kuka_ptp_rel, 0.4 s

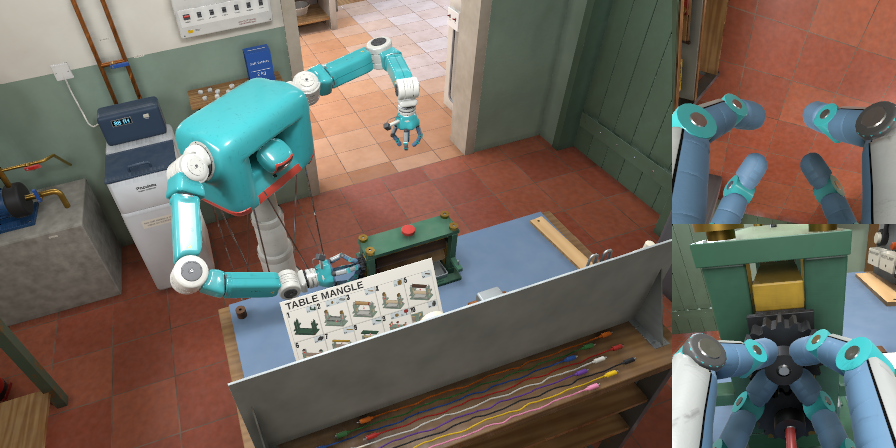R joints 39 52 -71 95 62 22 136, 510 -128 146, 61 80 -1, 51 -40 -76, 15, tips 0 -14 121, 14 0 121, 0 14 121, -14 0 121. L joints 68 85 -61 115 -82 89 -108, 394 369 266, 0 1 -100, -90 -44 0, 35, tips 0 24 123, 24 0 123, 0 -25 123, -24 0 123. Torso joints 564. Base. Camera 1164 -958 1292, -48 56 -67, 80 59 -8

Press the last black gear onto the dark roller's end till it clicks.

R: PTP_REL {A1 -1.61, A2 3.48, A3 -0.23, A4 3.04, A5 -0.57, A6 1.57, A7 0.35}
R: GRIP(0.0)
L: PTP_REL {A1 0.32, A2 0.19, A3 0.18, A4 1.14, A5 0.09, A6 0.21, A7 1.08}
L: GRIP(35.7)
